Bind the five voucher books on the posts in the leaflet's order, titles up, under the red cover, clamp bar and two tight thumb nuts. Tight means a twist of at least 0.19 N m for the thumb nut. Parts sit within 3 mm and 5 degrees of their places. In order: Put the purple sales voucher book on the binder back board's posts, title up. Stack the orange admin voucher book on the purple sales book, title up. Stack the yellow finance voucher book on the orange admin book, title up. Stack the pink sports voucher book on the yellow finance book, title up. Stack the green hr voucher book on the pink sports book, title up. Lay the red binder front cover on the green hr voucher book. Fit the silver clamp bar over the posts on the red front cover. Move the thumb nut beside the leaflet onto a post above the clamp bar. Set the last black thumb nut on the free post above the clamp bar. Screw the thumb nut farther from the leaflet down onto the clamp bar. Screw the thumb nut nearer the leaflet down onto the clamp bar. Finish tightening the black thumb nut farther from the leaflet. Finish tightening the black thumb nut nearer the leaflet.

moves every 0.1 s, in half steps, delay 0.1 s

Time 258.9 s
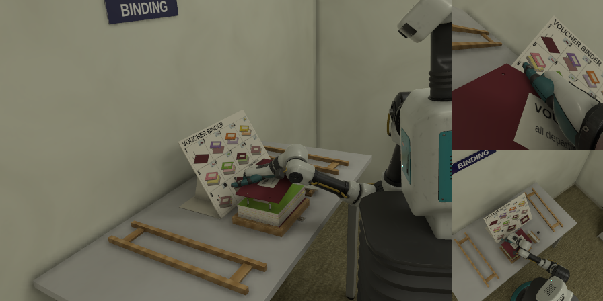C520 R507657555465593511415464537000t563597579i522546560m505546558r488544553l471544551e616653524

R500508498
R500508498
R500508498
R500508498
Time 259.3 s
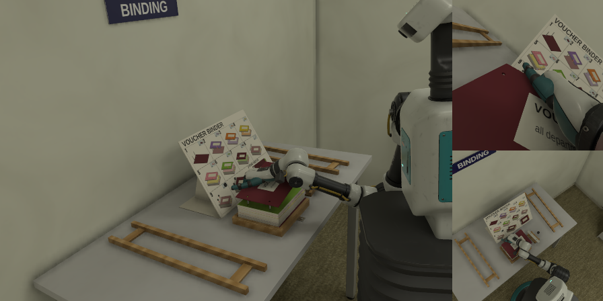C520 R507659555464592512415462537000t563597579i522546560m505546558r488544553l471544551e617654522

R502508499
R502506499
R502502499505500497500
R502494500509500496500
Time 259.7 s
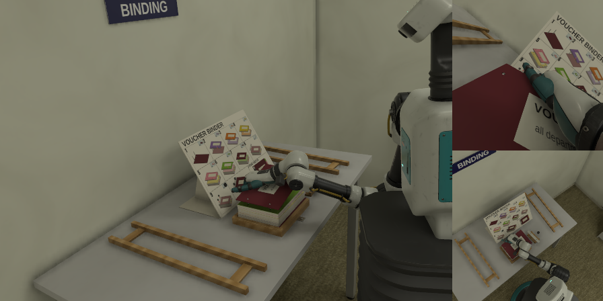C520 R507662555464592512415462537000t563597579i522546560m505546558r488544553l471544551e617654521

R502492500507500496500
R500494498
hold
hold
